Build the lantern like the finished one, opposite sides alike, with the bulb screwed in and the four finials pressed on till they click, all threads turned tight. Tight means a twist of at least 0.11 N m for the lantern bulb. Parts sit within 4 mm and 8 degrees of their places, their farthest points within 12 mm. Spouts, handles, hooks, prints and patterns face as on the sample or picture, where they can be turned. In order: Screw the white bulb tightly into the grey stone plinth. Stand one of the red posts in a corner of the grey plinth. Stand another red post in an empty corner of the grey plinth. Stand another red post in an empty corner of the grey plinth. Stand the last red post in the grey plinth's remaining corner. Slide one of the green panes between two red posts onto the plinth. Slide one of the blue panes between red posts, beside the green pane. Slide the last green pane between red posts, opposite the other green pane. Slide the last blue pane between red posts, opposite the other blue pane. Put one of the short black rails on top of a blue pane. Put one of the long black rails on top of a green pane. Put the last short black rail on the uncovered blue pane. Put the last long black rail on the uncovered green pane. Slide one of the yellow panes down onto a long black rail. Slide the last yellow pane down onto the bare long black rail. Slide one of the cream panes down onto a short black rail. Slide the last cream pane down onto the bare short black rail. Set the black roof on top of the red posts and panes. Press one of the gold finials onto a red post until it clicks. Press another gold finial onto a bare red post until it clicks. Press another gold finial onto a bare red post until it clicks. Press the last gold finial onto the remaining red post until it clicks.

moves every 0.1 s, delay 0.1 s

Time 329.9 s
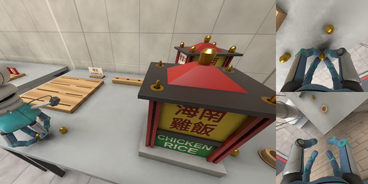C535 R608498249500600500598500483037t500475623i525500624m500525623r475500623e637445183 L417574292500600500598500479018t500517622i516500621m500485621r484500621e361477275 E515535

Lt500486493i480500490m500520489r520500490
Lt500477485i468500477m500532476r532500477
Lt500499500i499500500m500501500r501500500
Lt500490495i487500493m500513493r514500493
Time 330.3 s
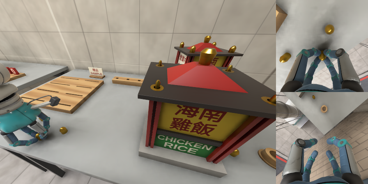C535 R608498249500600500598500483037t500475623i525500624m500525623r475500623e637445183 L417574293500600500598500479012t500514621i512500620m500488620r487500620e361477275 E515535

Lt500481488i475500482m500525482r526500482
Lt500477484i470500477m500530476r531500476
Lm500529477r530500477
Li472500478r529500477
